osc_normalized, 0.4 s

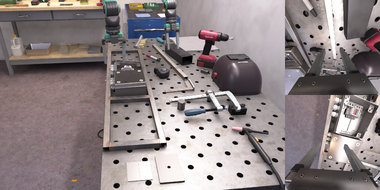R 409 -182 1010, 0 0 -100, 0 100 0, 80. L 214 200 974, 36 0 -93, -1 100 0, 49. Base. Camera 1542 -330 1483, -83 21 -51, 25 97 0

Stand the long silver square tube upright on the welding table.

[0.000, 0.000, 0.000, 0.000, 0.000, 0.000, -1.00, -0.263, 0.003, -0.254, -0.010, 0.303, 0.019, -0.22, 0.000, 0.000, 0.000]
